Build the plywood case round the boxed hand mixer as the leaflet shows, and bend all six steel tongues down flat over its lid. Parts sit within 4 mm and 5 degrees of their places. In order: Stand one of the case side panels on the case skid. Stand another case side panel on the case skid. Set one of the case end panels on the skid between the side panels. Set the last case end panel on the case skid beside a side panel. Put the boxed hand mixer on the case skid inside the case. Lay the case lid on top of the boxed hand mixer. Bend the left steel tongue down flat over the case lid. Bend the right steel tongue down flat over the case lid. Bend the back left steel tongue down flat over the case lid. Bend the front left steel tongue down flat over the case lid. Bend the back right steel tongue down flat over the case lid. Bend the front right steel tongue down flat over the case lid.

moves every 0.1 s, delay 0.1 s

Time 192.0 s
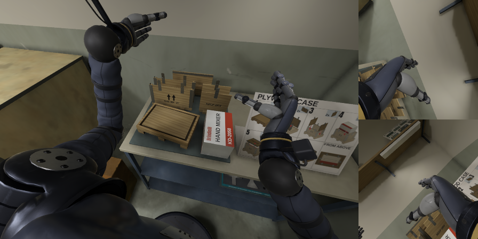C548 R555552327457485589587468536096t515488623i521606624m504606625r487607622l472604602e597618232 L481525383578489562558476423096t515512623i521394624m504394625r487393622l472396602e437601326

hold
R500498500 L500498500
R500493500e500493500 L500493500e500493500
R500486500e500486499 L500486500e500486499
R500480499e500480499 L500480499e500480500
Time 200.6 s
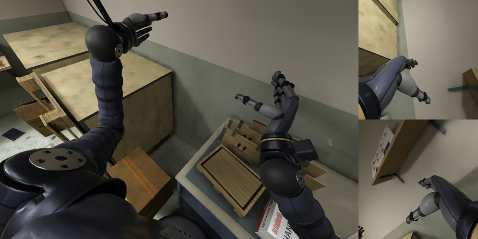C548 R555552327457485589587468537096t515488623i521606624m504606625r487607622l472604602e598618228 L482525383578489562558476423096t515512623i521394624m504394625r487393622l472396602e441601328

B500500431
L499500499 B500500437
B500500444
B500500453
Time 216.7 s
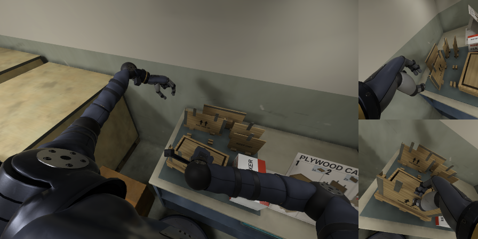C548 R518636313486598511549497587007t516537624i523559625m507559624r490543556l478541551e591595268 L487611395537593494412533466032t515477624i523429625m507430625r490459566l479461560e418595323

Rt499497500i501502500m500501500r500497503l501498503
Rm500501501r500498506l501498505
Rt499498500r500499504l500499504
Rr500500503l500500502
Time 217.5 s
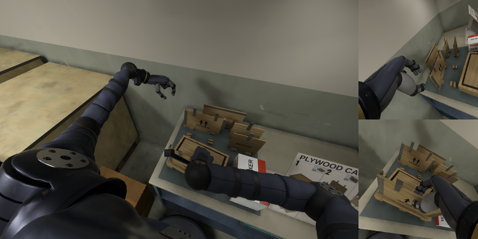C548 R518636313486598511549497587014t515533624i524561625m507561625r490540563l478539557e591595268 L487611395537593494412533466032t515477624i523429625m507430625r490459566l479461560e418595323

R500499500t500491500i500508500m500509500r500500502 L502500500
R500496500i500509500r500500502 L506501499500498501500
R501488500l500500501 L512503498500494503500
R502479499500499500500e503489505 L520506496500491505500
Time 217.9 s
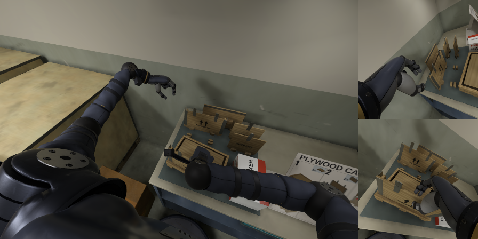C548 R518635313486598511549497587029t515525624i524569625m507569625r490540566l479539559e591594268 L489611395536593495412532464032t515477624i523429625m507430625r490459566l479461560e418595322

R505470499501498500500e507484506 L527508495500488506500i500501500
R512462500502496500500e515480503 L532509495500485507500
R521461499503493499500t500499501 L535510495499484508500
R531465499504491499500 L536509495499483508500
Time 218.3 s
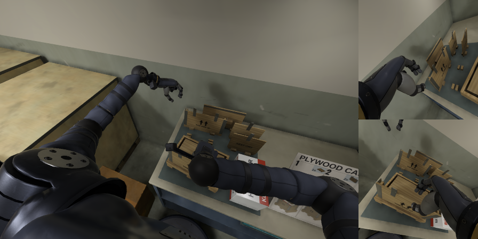C548 R521621313486598513545495589032t515524624i524570625m507570625r490540566l479539559e597586269 L501616393527596500418523448032t515477624i523430625m507430625r490459566l479461560e422597323

R539473499505490499500 L537510494500483508500t500498500m499501500r500500499
R546482500505489499500 L536509494500483509500t500493499i500503499m499503499r500500498l500500499
R551491499505489499500e553482448 L536509495499483509500t500499500i501500500m500501500r500501500l500501500
R554497499506489500500e549481438 L536510496499483508500r500500501l500500501
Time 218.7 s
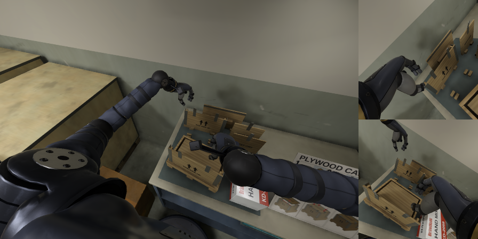C548 R539611313485597518531488594032t515523625i524570625m507570625r490540566l479539559e618578254 L516620391514599504431513428027t515473624i523432625m506432625r490459565l479461559e434600326

R555500499506489500500 L535511495500483508500i500499501l500500501
R556500499506489499500 L535510495500483509500
R555500499505489499500 L534511496500484509500
R555500500505489500500 L533513496500485508500
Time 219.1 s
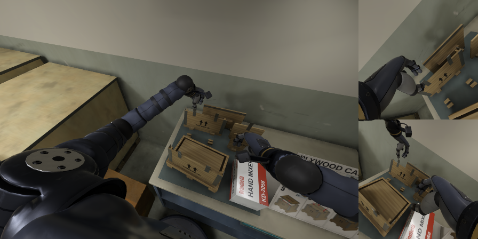C548 R562611313483596523515479597032t515523625i524570625m507570625r490540566l479539559e633571225 L531625390501600505450505413029t515475624i524431626m507431625r490460567l478461560e453602329

R555500500506489500500 L528516496500487507500
R554501500506488499500e507476456 L521518497500490505500
R551500500505489499500 L513518498500493503500
R546499500505491500500 L506516499
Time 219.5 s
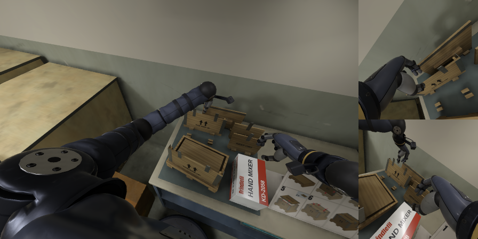C548 R586611313480594527498472596032t515523625i524570625m507570625r490540566l479539559e636561206 L541632388491600503466500406029t515475624i524431626m507431625r490460567l478461560e467602328

R537499500504493500500 L501511500
R526499501503495499500
R515499501502497499500 L500501500500500500500
hold
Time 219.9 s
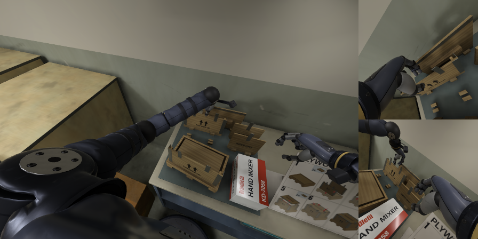C548 R600611314478593530489467594032t515523625i524570625m507570625r490540566l479539559e636557201 L542635388490599503468500405029t515475624i524431626m507431625r490460567l478461560e468603327

L500500500
hold
hold
hold
hold
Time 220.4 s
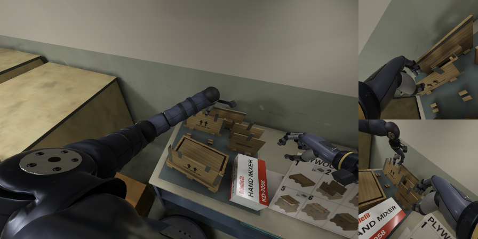C548 R601611314478593531488466593032t515523625i524570625m507570625r490540566l479539559e636557201 L542636388490599503468500405029t515475624i524431626m507431625r490460567l478461560e468603327

R499500499
hold
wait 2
L499503500
L499507500t500496500i500504499m500504500
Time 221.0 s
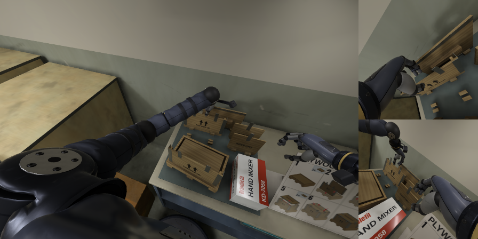C548 R601611313478593531488466593032t515523625i524570625m507570625r490540566l479539559e636557201 L542636388490599503468500405029t515475624i524431626m507431625r490460567l478461560e468603327

L498513500t500497500i500503500m500501500r500500499l500500499
L498517500t500492499i500505499m500503499r500500497l501500498
L498519500t500499500i500501500m500501500r499500500l501500500
L498518500t500496499i500502499m500503499r499500500l501500500
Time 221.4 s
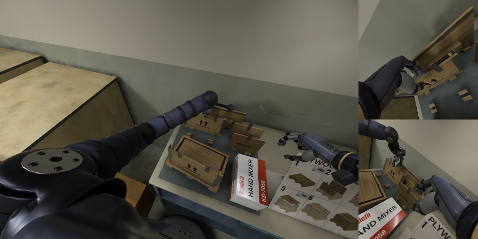C548 R601611313478593531488466593032t515523625i524570625m507570625r490540566l479539559e636557201 L541643388490599503468500405020t515470624i524436625m507434625r490460565l479461559e467605325

L498515500t500500501i500502501m500502501r500500501l500500501
L499510500t500498500i500501500m500501500
Lt501492498i499504499m500503499r500500498l500500498
Lt500498500i500502500m500501500r500500501l501500500
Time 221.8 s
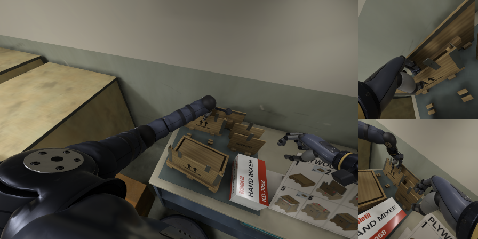C548 R601611313478593531488466593032t515523625i524570625m507570625r490540566l479539559e636557201 L541647388490599503468500405015t515467624i523438625m507436625r490460565l479461559e467607324

Lt500495499i500503500m500503500r500500499l500500499
Lt499500502i501502501m500503501r500500501l500500501
Lt499499501i500504500m500504500
Lt500499501i500504500m500504500r500500501
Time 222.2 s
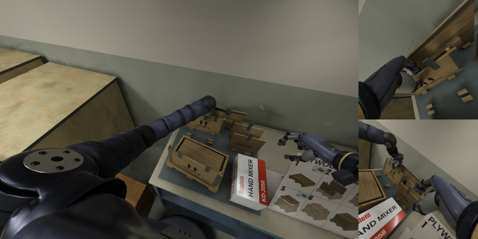C548 R601611313478593531488466593032t515523625i524570625m507570625r490540566l479539559e636557201 L541647388490599503468500405009t515464624i524441625m507440625r490460565l479461559e467607324

Lt500495500i500505500m500505500
Li500505500
Lt500499500m500505500
Lt500496498i499502499m500501499
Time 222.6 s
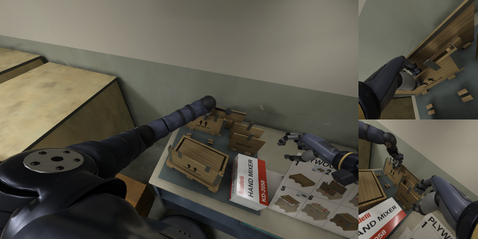C548 R601611313478593531488466593032t515523625i524570625m507570625r490540566l479539559e636557201 L541647388490599503468500405003t515463625i524445626m507444626r490460566l479461559e467607324

Lt501488496i499504498m499503498r500500498l500500498
Lt502481493i498507497m499505497r500500497l501500497
Lt502482493m499507496
R500500499 Li498509497r500500497l501499497
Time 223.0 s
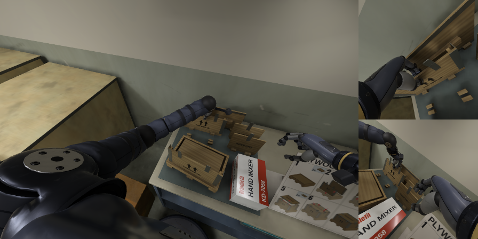C548 R601611313478593531488466593032t515523625i524570625m507570625r490540566l479539559e636557201 L541647388490599503468500405001t515460624i523445626m506444625r490460563l479461557e467607324

Lr500500497
Lt502484494l500500498
Lr500500497l500500498
hold
L500497500t501486495i499508497m500506498r500499497l500499498
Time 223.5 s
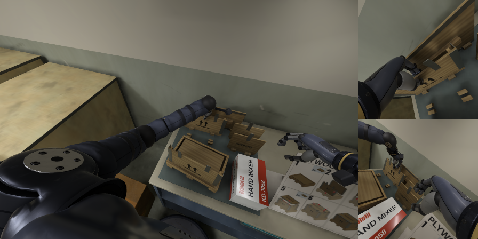C548 R601611313478593531488466593032t515523625i524570625m507570625r490540566l479539559e636557201 L541647388490599503468500405001t515461624i523445626m506444625r490460559l479460554e467607324

L500492500t501487496l500499498
L500484500i499507497
L500477497t501487495m500505497r499499499l500499499
L499470492500501500500t501487495l500499499e496492507
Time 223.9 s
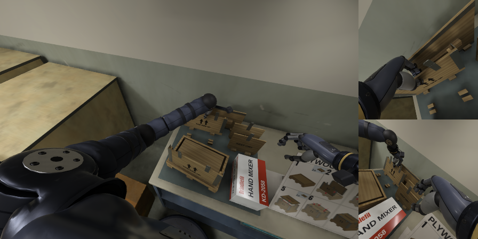C548 R601611313478593531488466593032t515523625i524570625m507570625r490540566l479539559e636557201 L541642388490599503468500405001t515461624i524445625m506444625r490459557l478459552e467605325

L499467485500502500500t501488496i498506498r500499499
L499470475500504501500r500499499
L500477466499508501500
L500486457499512501500t501489496m499505498r500499499
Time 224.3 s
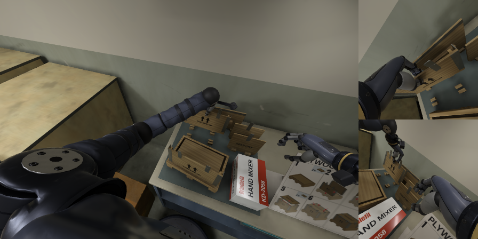C548 R601611313478593531488466593032t515523625i524570625m507570625r490540566l479539559e636557201 L541630378490599504461500408002t515461624i523445626m507444625r490458556l478458551e463605326

L499494451499514500500
L498498451498516500500
L498499456498517501500
L499500468498518501500e486502499
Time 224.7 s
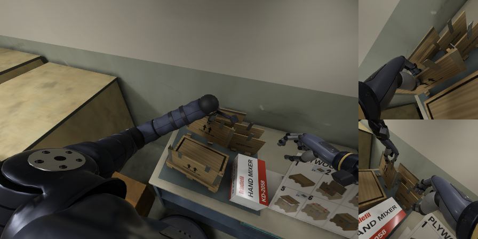C548 R601611313478593531488466593032t515523625i524570625m507570625r490540566l479539559e636557201 L540628358491599505442499419002t515461624i523445626m506444625r490457556l478458551e457609322

L500501479498519501500e486498502
L500500490498519501500e488496504
L500499496498519500500e489495505
L500499498499519500500e489494505
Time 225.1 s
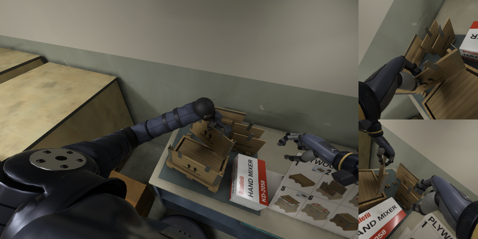C548 R601611313478593531488466593032t515523625i524570625m507570625r490540566l479539559e636557201 L540628352491599505421496439002t515461624i523445626m506444625r490457556l478458551e451608324

L499499499499519500500
L500499498499519500500
L500499499499518500500
L500499498499518501500
